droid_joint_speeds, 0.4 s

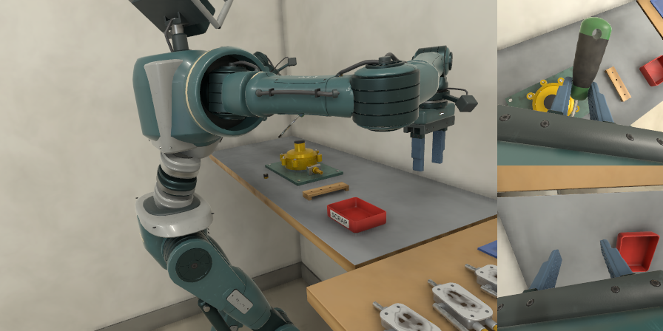R joints 81 75 -77 104 -91 95 -66, 420 -399 131, 0 0 -100, -100 -9 0, 60. L joints 93 43 -82 133 69 -67 49, 399 30 216, 45 -47 -76, -72 -70 1, 25. Torso joints 401. Base. Camera -234 -866 380, 41 87 -29, 88 -45 -11

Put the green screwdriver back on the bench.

[0.00, 0.01, 0.00, 0.00, 0.00, -0.01, -0.01, 0.45, 0.00, -0.01, 0.00, 0.00, 0.00, -0.01, 0.01, 0.99, 0.000, -0.002, -0.011, -0.007]
